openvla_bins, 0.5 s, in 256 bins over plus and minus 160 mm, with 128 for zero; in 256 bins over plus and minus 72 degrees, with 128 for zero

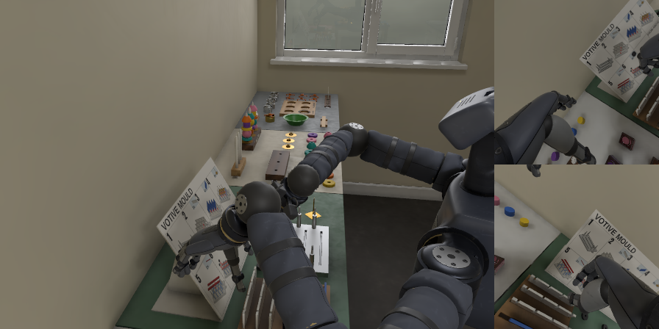R 23 213 1065, 1 91 41, -98 -7 17, 5, tips 15 32 124, 15 62 126, 6 43 74, -10 40 66, -21 39 59. L -62 213 832, 1 91 41, 85 21 -48, 96, tips 15 12 123, 21 -106 124, 4 -106 125, -13 -107 122, -28 -104 102. Base. Camera 813, -1 -91 -41

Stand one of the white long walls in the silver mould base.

116 178 153 128 128 128 15 128 128 128 128 128 128 128 128 128 128 128 128 128 128 128 128 128 128 128 128 128 255 128 128 128 128 128 128 128 128 128 128 128 128 128 128 128 128 128 128
